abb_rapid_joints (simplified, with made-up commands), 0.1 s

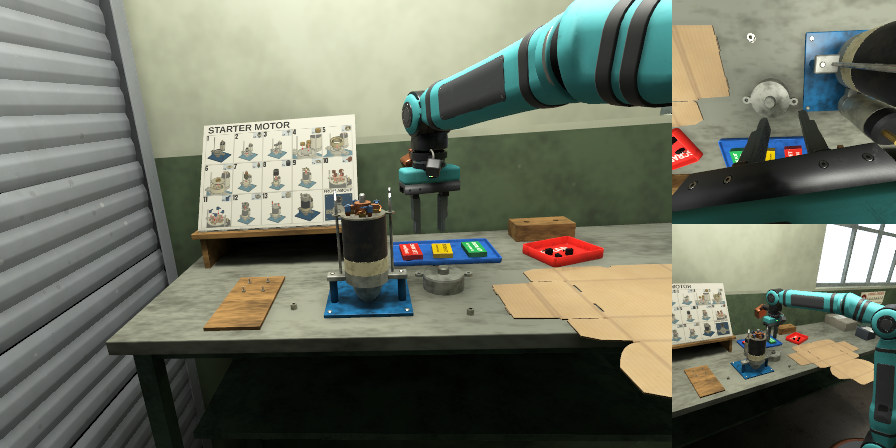R joints 9 7 91 0 81 7, 724 -109 139, 0 1 -100, 28 96 1, 40. Camera 61 352 385, 90 -35 -28, -38 -92 -8
MoveAbsJ [9.5,7.3,91.4,0.4,81.2,6.7], v10, fine, tool0;
g_MoveTo 40.5;

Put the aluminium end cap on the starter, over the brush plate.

MoveAbsJ [11.1,7.1,97.1,0.0,75.3,17.6], v300, fine, tool0;
